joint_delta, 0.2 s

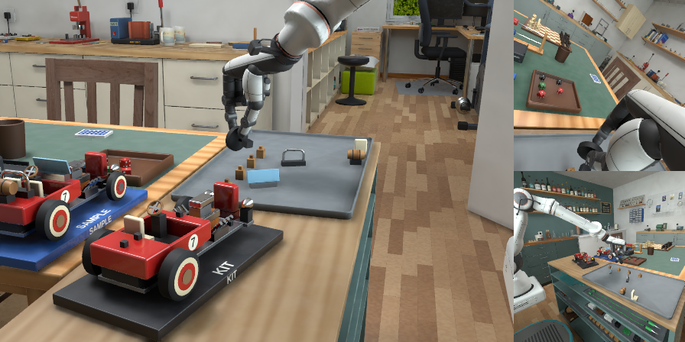R joints 24 19 102 -30 14 30, 712 -284 870, 18 -8 -98, 82 -53 20, 2, tips 21 48 176, 23 80 178, 9 64 89, -15 60 80, -31 59 72. Torso joints 363. Base. Camera 318 824 1137, 29 -91 -30, -95 -31 1

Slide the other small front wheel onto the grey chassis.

R472486514319548718498t501515496i502487496m500500500r500500500l501500500
